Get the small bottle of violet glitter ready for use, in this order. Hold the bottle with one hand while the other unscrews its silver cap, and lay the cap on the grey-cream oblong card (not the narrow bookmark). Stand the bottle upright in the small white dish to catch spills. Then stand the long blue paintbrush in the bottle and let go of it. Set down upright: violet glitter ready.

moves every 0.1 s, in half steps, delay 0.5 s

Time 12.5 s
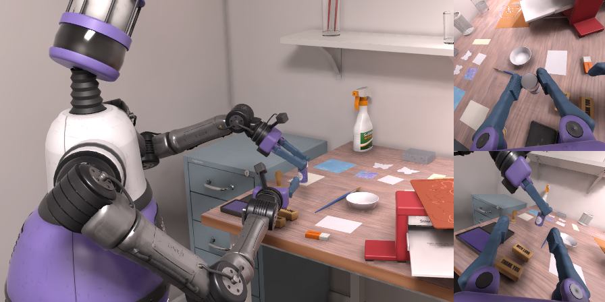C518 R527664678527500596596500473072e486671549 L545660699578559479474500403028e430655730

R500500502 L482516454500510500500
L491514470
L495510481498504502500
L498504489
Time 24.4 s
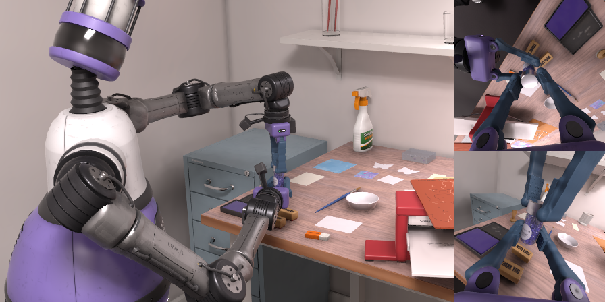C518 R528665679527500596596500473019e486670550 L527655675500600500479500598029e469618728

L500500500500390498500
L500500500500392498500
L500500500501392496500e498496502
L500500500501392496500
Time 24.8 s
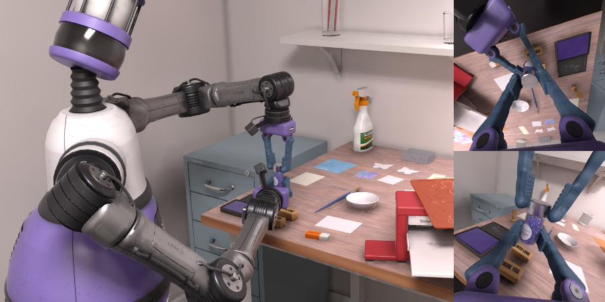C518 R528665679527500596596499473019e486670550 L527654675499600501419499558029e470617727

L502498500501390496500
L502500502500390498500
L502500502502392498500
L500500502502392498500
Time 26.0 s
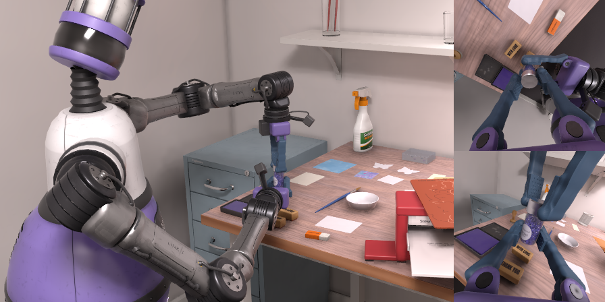C518 R528665679527499596596500473019e486670550 L527654675500600499531499405029e469618728

hold
L500500500500508500500
L500500500500548500500
L500500500500588500500e500490502
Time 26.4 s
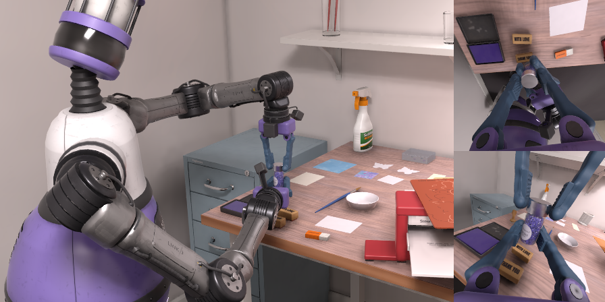C518 R528665679527500596596500473019e486670550 L527654675500600500590500457029e469619728

Re502502498 L500500500502604500500
L500498500500608500500
L500500500500610500500
L500502500500608500500
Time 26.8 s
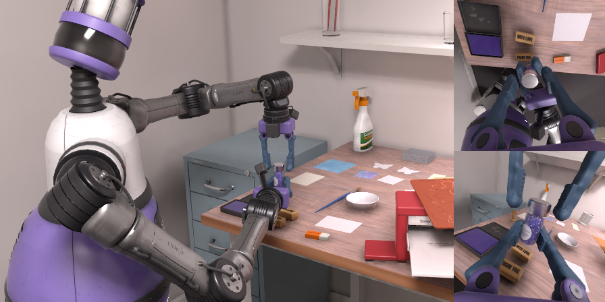C518 R528665679527500596596500473019e486670550 L527654675500600500593500464045e469619728

L500500500500608500500
L500500500498602498500
L500500498495562485500
L502500498489520472500
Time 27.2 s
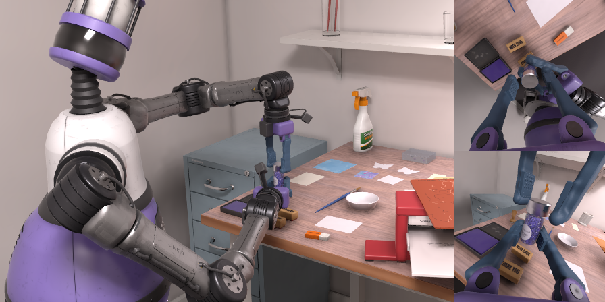C518 R528664679527500596596500473019e486670550 L527654675500600500544500410045e469617728

L502498500484504467500
L502496498482500464500
L502498498482500464500
L502498498484500467500
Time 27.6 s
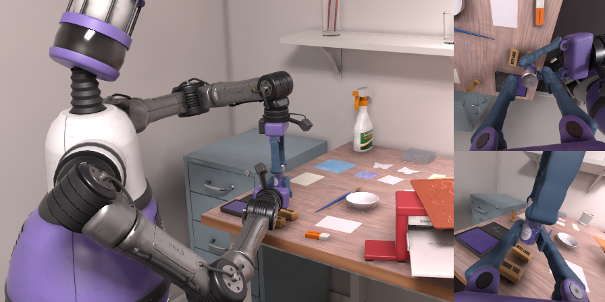C518 R528665679527500596596500473019e486670550 L527654675501600500465500406045e469617728

L502496498484500467500
L502496498482500466500
L502496500482500464500
L502496500482500464500
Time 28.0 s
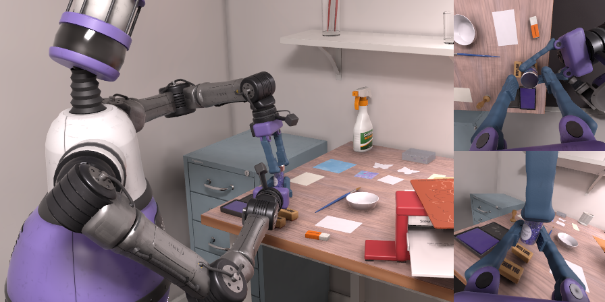C518 R528665679527500596596500473019e486670550 L527654675524596488456500410045e457619735

L502496498482500466500
L502496498483500469500
L500496498491500480500
L500498500497500493500
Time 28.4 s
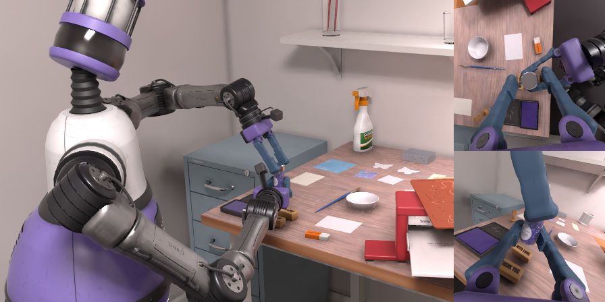C518 R528665679527500596596500473019e486670550 L528653674548584477456500410045e442618740

hold
L500500500500500500460
L500500500500500500460
L500500500500500500460
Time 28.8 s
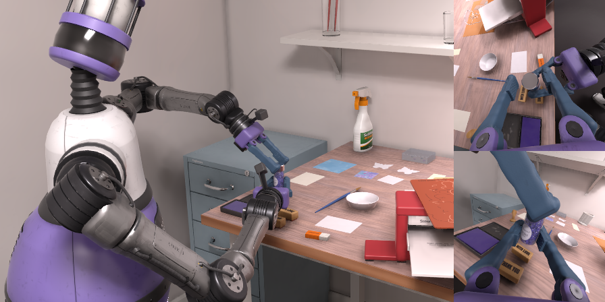C518 R528665679527500596596500473019e486670550 L528652674568566467456500410045e428615742

L500500500500500500470
hold
L500496500
L500494500
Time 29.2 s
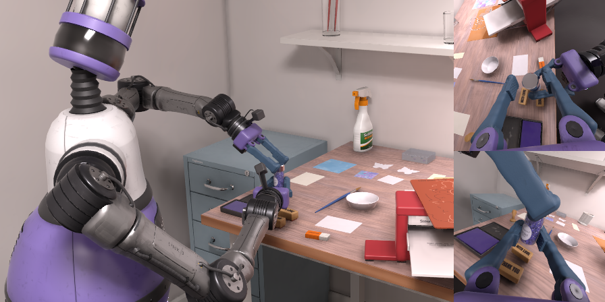C518 R528665679527500596596500473019e486670550 L528652674570563466456500410044e427615743

L500492500
L500490500
hold
hold
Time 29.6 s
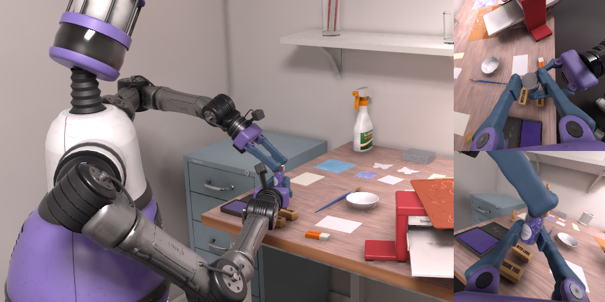C518 R528665679527500596596500473019e486670550 L528652674570563466456500410029e427615743

hold
L500484500
L501470504500496500500
L508472526500490500500
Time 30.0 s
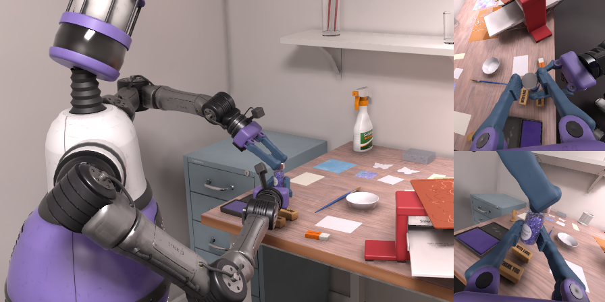C518 R528665679527500596596500473019e486670550 L528650674570563466456500410029e427614743

L515484552500482500500
L521506575500478500500
L524528592500478500500
L525540598500478500500
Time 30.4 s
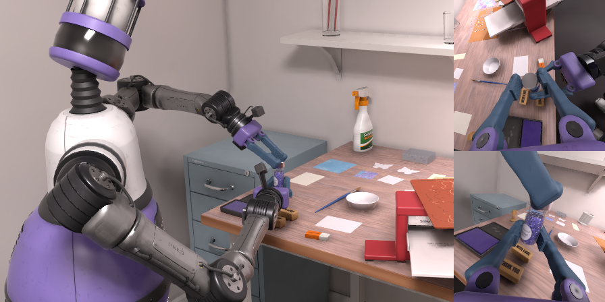C518 R528665679527500596596500473019e486670550 L528649674570563466456500410029e427614743

L527542598500478500500
L527540598500478500500
L525540600502478500500
L525540598502478500500
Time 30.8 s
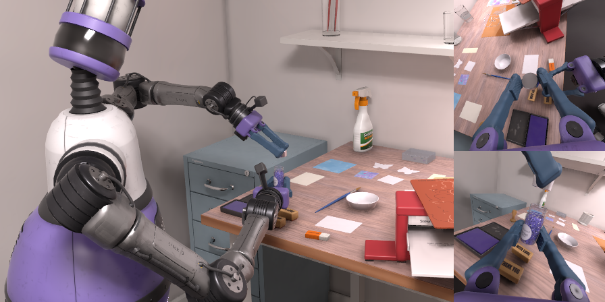C518 R528665679527500596596500473019e486670550 L531646685573563475468500405029e424613743

L527540598500476500500
L527540598500476498500
L525540596500478498500
L525540598500478500500
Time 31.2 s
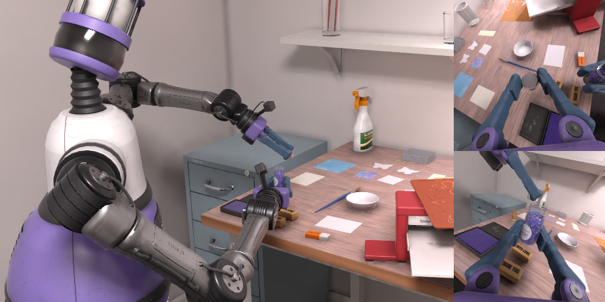C518 R528665679527500596596500473019e486670550 L537655707576563487484500401029e420612743

L525540596502478500500
L526542592502478500500
L523544584500478500500e537520497
L522546569500480500500
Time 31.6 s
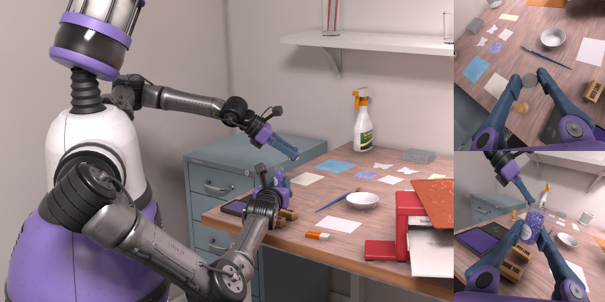C518 R528665679527500596596500473019e486670550 L543664729578563501501500400029e423613743

L523546553500482500500
L519550530500486500500
L516548513502488500500
L511542504502492500500
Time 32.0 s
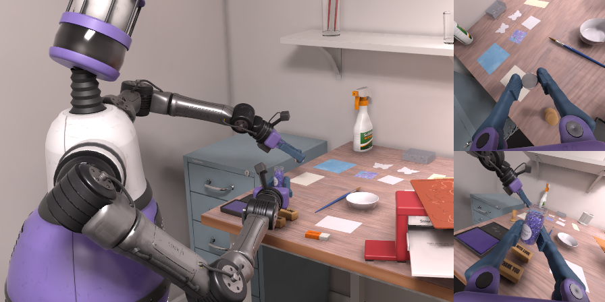C518 R528665679528500596596500472019e486670550 L549673750576563513517500401029e429618742

L506532501500496500500
L502522500
L502512498
L500506500
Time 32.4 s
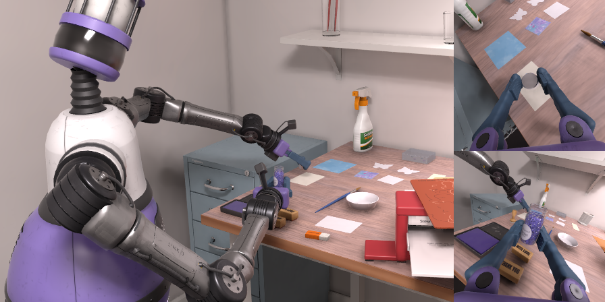C518 R528665679527500596596500473019e486671550 L553684762574563523530500405029e437624741

hold
hold
hold
L500502500500500500517
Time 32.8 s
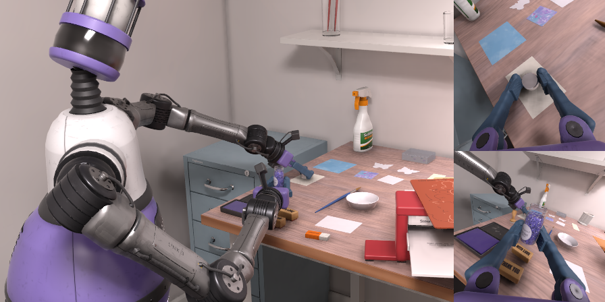C518 R528665679527500596596500473019e486670550 L555691763573563526534500406029e440628739

hold
hold
hold
L500496500
L498482498
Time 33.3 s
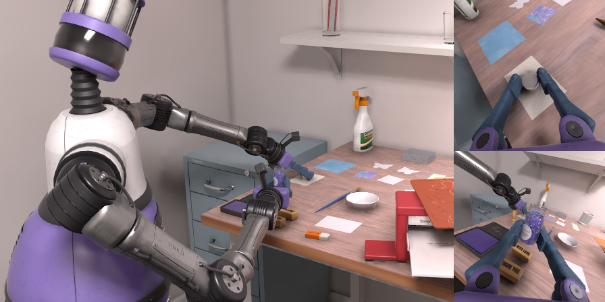C518 R528665679527500596596500473019e486670550 L555692763573563526534500406029e440628739

L494464497
L487440494500506500500
L482422485500514498503
L473424460500518498500
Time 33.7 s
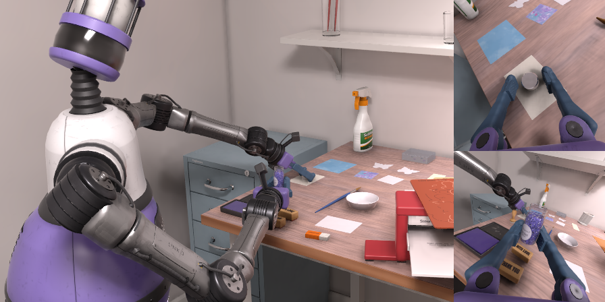C518 R528665679527500596596500473019e486670550 L555692763573563526534500406046e440628739

L467436433500522500504
L464448416500524500500
L464458408498522500500
L462466406498522500500
